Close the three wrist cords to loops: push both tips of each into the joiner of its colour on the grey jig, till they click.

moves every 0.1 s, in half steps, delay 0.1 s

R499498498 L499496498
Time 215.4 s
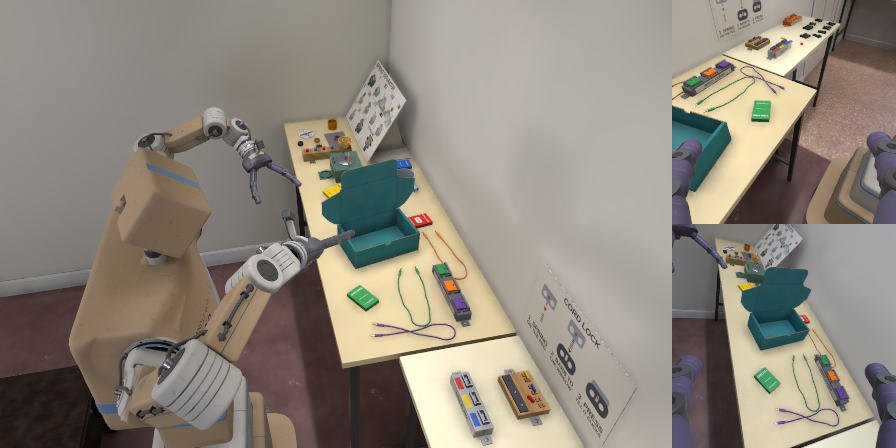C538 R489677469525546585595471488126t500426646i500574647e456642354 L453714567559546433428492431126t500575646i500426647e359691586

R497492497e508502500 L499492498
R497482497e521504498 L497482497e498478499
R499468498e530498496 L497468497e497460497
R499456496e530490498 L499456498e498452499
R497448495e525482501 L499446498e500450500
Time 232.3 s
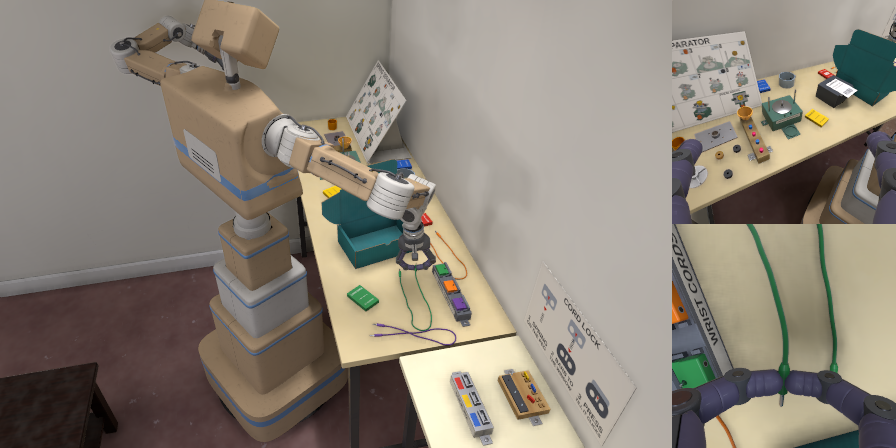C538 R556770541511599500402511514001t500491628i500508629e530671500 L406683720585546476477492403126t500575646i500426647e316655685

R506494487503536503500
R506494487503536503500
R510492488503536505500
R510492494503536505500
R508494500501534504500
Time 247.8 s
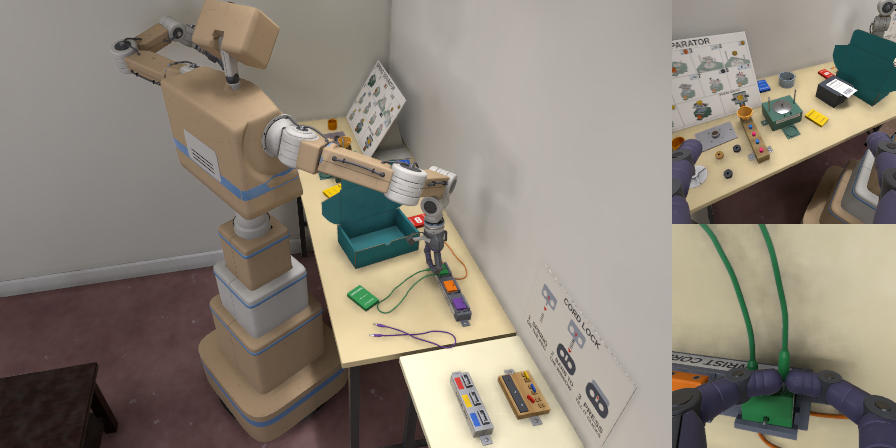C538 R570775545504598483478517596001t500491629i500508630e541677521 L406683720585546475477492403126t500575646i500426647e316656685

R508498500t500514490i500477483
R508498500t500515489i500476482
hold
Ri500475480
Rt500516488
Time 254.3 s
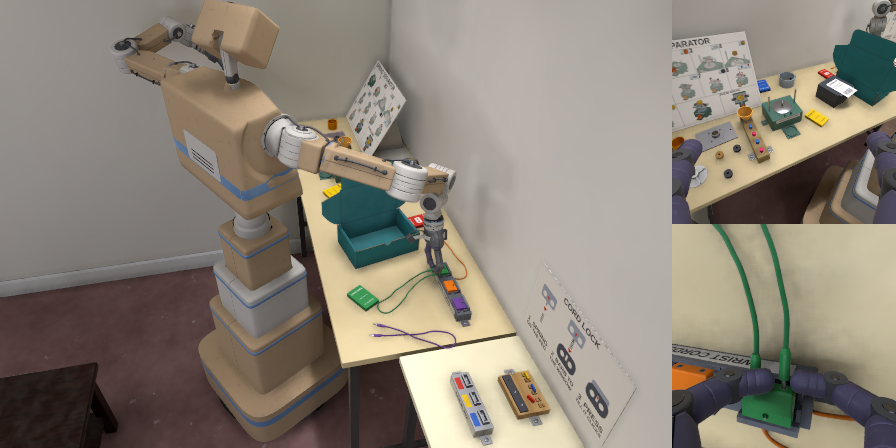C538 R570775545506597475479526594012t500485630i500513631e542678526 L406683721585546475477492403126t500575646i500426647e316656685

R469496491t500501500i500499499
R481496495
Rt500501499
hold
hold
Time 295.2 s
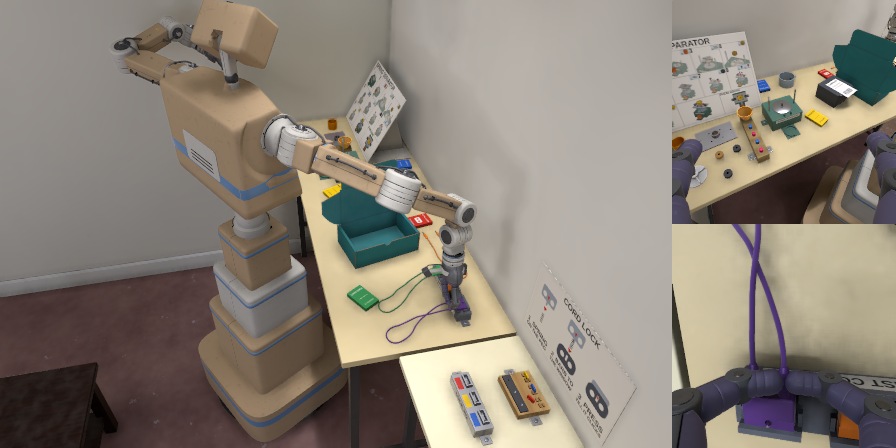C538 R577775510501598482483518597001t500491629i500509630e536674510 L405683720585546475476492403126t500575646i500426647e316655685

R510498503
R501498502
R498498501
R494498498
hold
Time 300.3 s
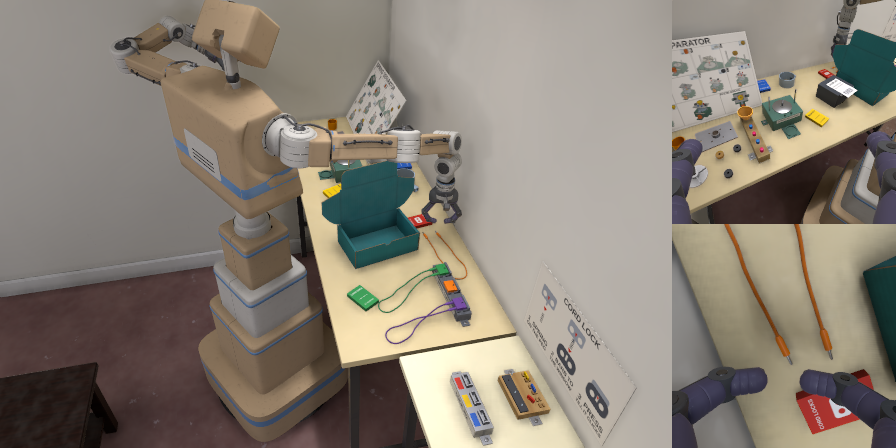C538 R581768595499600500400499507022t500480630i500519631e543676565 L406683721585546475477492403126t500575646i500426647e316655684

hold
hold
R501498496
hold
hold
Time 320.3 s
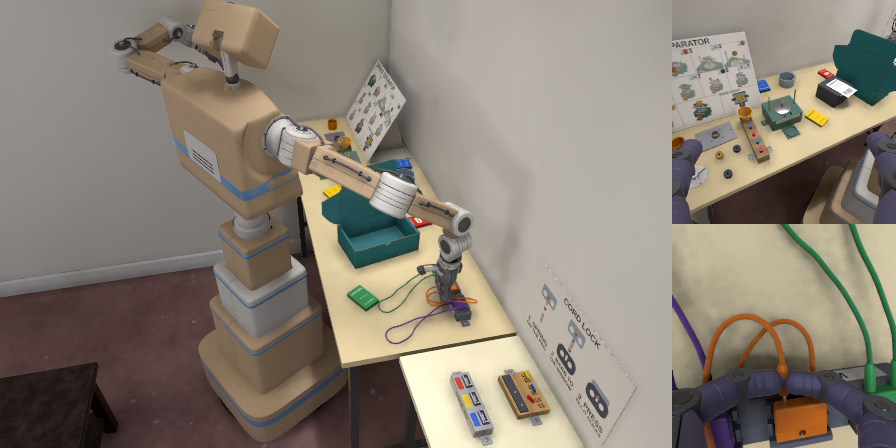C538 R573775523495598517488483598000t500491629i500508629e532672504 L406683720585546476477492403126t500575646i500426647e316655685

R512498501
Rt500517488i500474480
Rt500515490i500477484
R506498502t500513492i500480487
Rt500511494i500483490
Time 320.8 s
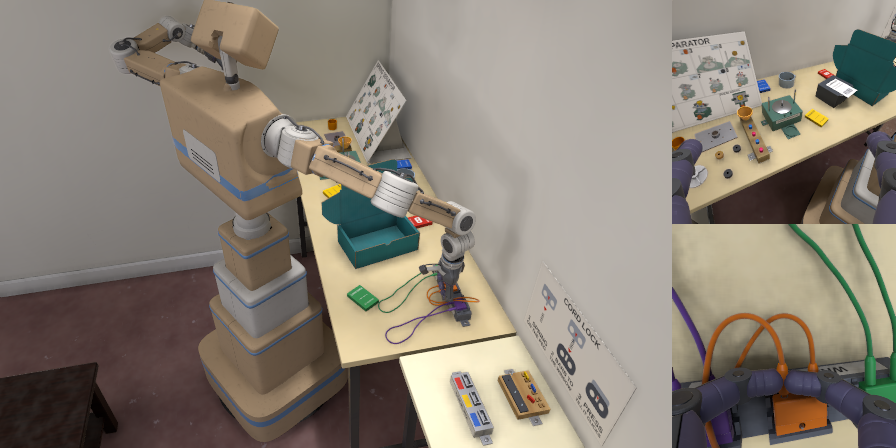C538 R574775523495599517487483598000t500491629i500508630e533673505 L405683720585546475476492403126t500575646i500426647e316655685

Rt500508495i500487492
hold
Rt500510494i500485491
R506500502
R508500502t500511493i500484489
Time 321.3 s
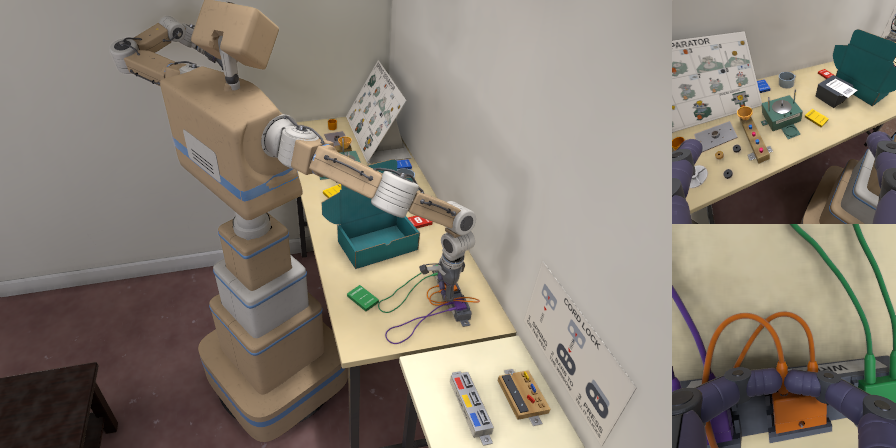C538 R574775523495599517488483598001t500490630i500508630e533673505 L406683720585546476477492403126t500575646i500426647e316655685

R512498503
R515498504t500512492i500482488
R516500502
Rt500513491i500481487
R508500502
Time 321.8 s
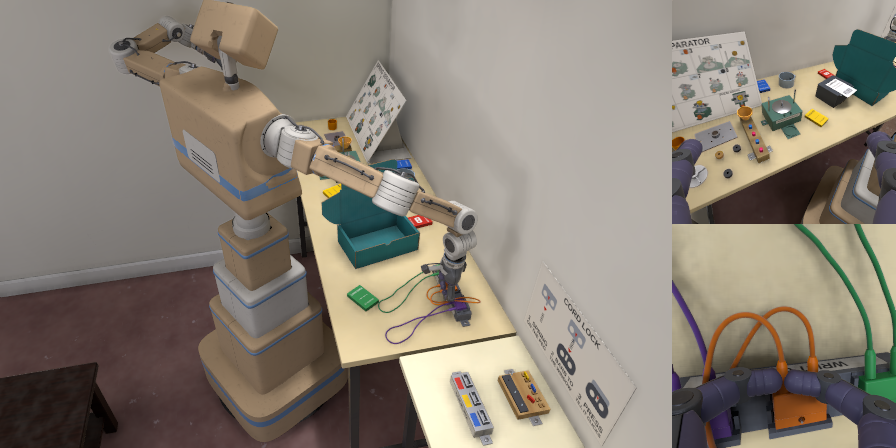C538 R575775523495598517488483598001t500490630i500508630e534674507 L405683720585546475476492403126t500575646i500426647e316655685

R500500500t500514491i500479486
R496500499
R494500498t500515490i500478484
R494500498
R494500498t500516489i500477483
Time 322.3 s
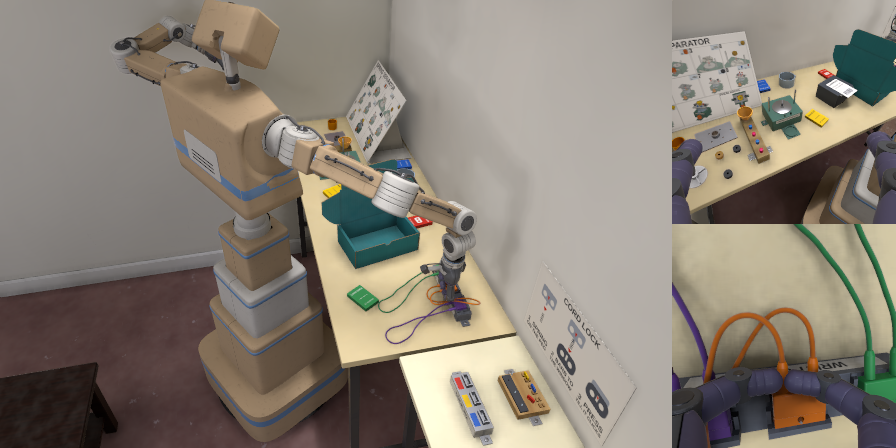C538 R575775523496598517487483598000t500491630i500508630e533673505 L406683720585546476477492403126t500575646i500426647e316655685

Rt500516488i500476482
hold
Ri500476481
Rt500511491i500482487
Rt500500497i500497496
Rt500493500i500508500
Rt500492501i500510501
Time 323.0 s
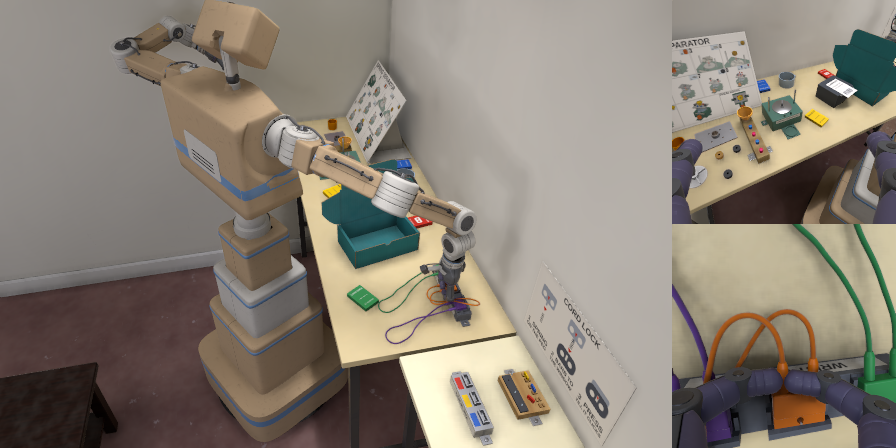C538 R575775523496598517487483598001t500490630i500508630e533673505 L406683720585546476477492403126t500575646i500426647e316655685

Rt500492501i500510501
Rt500494501i500509502
Ri500507502
R501496498t500496501
R500476494t500497501i500506503
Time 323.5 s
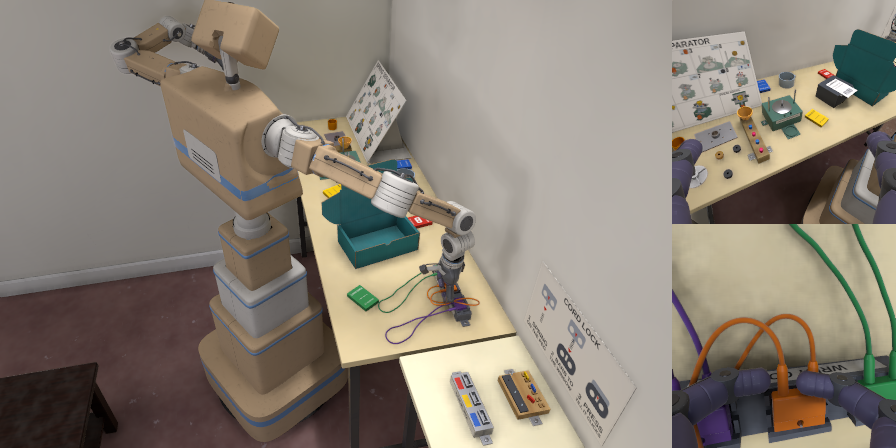C538 R574775523495598517488483598018t500482630i500516629e533673505 L406683720585546476477492403126t500575646i500426647e316655685

R498452491501500498500
R484436489503502490500t500501500i500499500
R467428485503504480500t500503499i500496499
R456436486503504474500
R455448490503504474500e410490429
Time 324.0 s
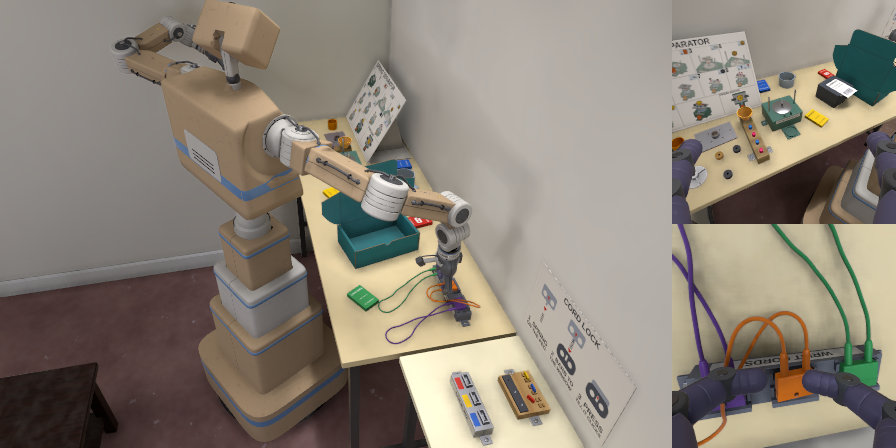C538 R572762520503598518488483598022t500481630i500520631e523667493 L406683720585546475476492403126t500575646i500426647e316655685

R464464496503502480500
R473474499504502485500i500499500
R488486499502502492500
R496496499
hold
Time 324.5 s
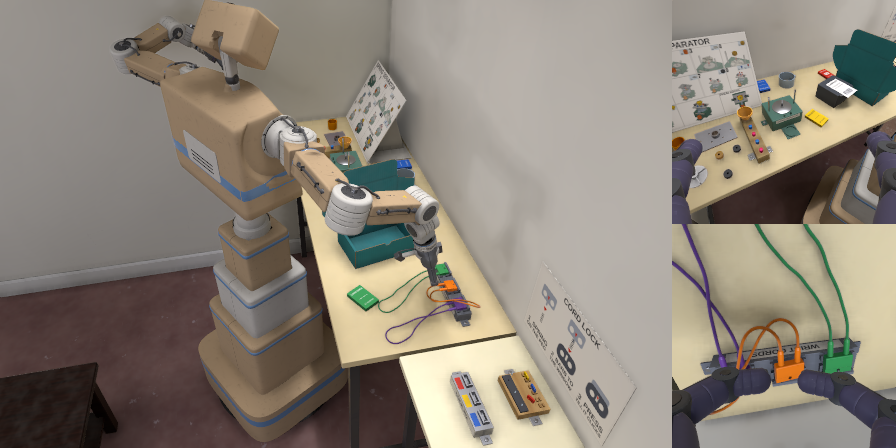C538 R564753519521596519488483598018t500483630i500517631e506665481 L406683720585546476477492403126t500575646i500426647e316656685

hold
hold
hold
hold
R499498498
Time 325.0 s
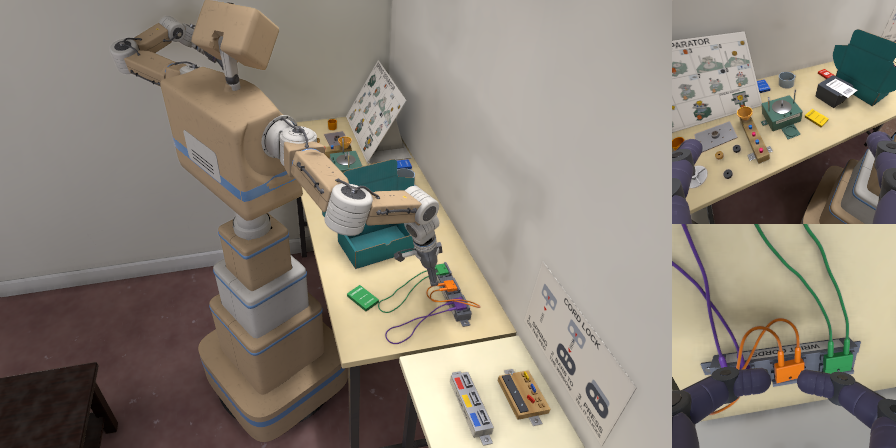C538 R564753519521596519488483598018t500483630i500517631e506665480 L406683720585546476477492403126t500575646i500426647e316656685

hold
hold
hold
hold
hold
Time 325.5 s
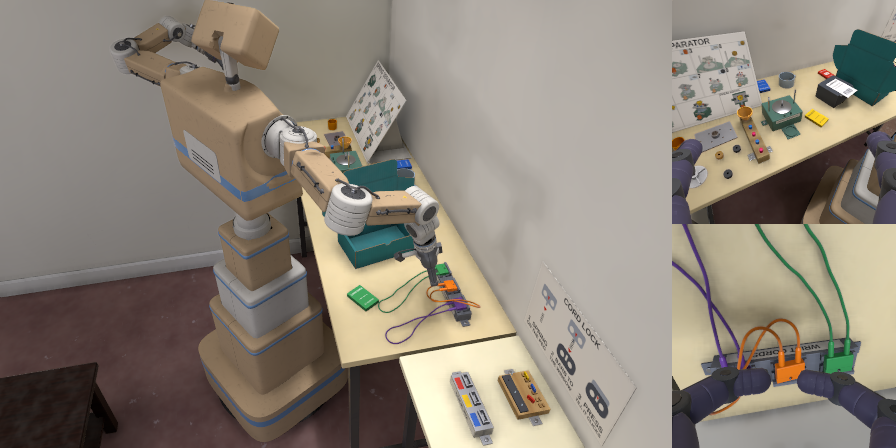C538 R564753519521596519488483598018t500482630i500517631e506665480 L406683720585546476477492403126t500575646i500426647e316656685

done
